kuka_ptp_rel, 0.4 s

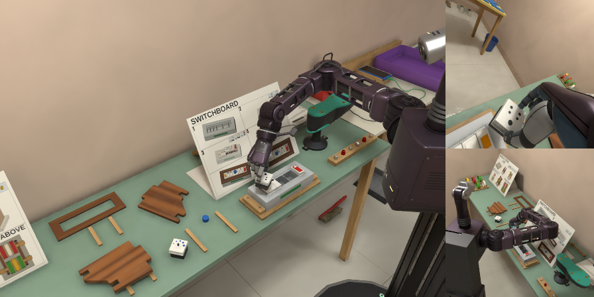R joints 89 60 -99 112 100 -47 -25, 452 -135 924, 1 -1 -100, 33 94 0, 26, tips 13 12 104, 12 65 105, 5 38 53, -8 36 47, -18 34 43. Torso joints 640. Base. Camera 454 773 1713, 11 -79 -60, -99 -12 -2

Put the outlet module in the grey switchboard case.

PTP_REL {A1 -0.47, A2 4.86, A3 0.47, A4 -4.38, A5 17.60, A6 -18.39, A7 -41.48}
GRIP(10.9)
